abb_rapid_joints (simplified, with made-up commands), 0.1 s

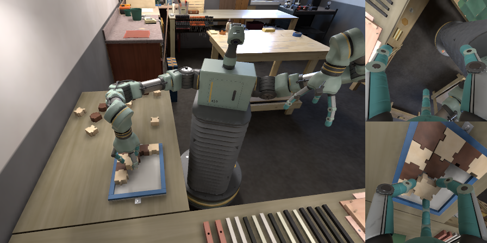R joints 93 49 -76 83 -140 135 57, 541 -345 74, 0 1 -100, -31 95 1, 48, tips 0 -31 146, 28 16 146, -28 16 146. L joints 151 57 -107 110 -104 145 -92, 318 311 291, 0 0 -100, 0 -100 0, 142, tips 0 82 147, 71 -41 147, -71 -41 147. Torso joints 251. Base. Camera 982 -50 703, -75 -14 -64, -21 98 3
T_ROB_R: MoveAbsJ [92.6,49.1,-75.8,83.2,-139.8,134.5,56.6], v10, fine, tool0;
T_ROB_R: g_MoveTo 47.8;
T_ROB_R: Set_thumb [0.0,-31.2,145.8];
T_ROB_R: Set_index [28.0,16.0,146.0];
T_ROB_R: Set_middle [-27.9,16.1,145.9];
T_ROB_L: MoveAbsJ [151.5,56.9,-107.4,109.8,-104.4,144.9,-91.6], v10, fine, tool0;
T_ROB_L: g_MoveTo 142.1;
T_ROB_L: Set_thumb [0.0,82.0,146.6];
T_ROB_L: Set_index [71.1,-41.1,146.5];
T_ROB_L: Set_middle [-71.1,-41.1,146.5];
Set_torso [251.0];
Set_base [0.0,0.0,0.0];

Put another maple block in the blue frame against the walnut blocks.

T_ROB_R: MoveAbsJ [92.9,48.9,-76.5,83.2,-140.0,134.8,56.0], v30, fine, tool0;
T_ROB_R: g_MoveTo 32.8;
T_ROB_R: Set_thumb [0.0,-21.6,142.8];
T_ROB_R: Set_index [14.1,9.6,141.0];
T_ROB_R: Set_middle [-14.5,9.1,141.4];
